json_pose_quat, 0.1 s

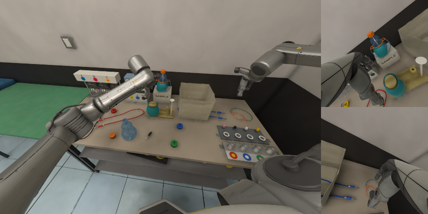R 498 -636 234, 0 1 -100, 64 -77 -1, 22, tips 15 24 122, 17 78 123, 7 47 80, -11 43 71. L 709 -136 211, 0 1 -100, -92 38 1, 92, tips 10 3 134, 25 -105 136, 6 -105 135, -11 -106 131. Base. Head -18 42. Camera 135 -30 602, 71 -23 -67, -31 -95 0
{"right": {"position": [0.498, -0.636, 0.234], "rotation": [0.004, -0.940, -0.340, 0.000], "gripper": 0.022, "thumb": [0.015, 0.024, 0.122], "index": [0.017, 0.078, 0.123], "middle": [0.007, 0.047, 0.080], "ring": [-0.011, 0.043, 0.071]}, "left": {"position": [0.709, -0.136, 0.211], "rotation": [0.001, -0.556, 0.831, 0.006], "gripper": 0.092, "thumb": [0.010, 0.003, 0.134], "index": [0.025, -0.105, 0.136], "middle": [0.006, -0.105, 0.135], "ring": [-0.011, -0.106, 0.131]}, "base": [0.000, 0.000, 0.000], "head": [-0.312, 0.732]}

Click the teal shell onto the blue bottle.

{"right": {"position": [0.481, -0.688, 0.232], "rotation": [0.002, -0.956, -0.294, 0.001], "gripper": 0.021, "index": [0.017, 0.077, 0.123], "ring": [-0.011, 0.043, 0.072]}, "left": {"position": [0.717, -0.160, 0.185], "rotation": [0.000, -0.547, 0.837, 0.002], "index": [0.025, -0.105, 0.135], "middle": [0.006, -0.104, 0.135]}}
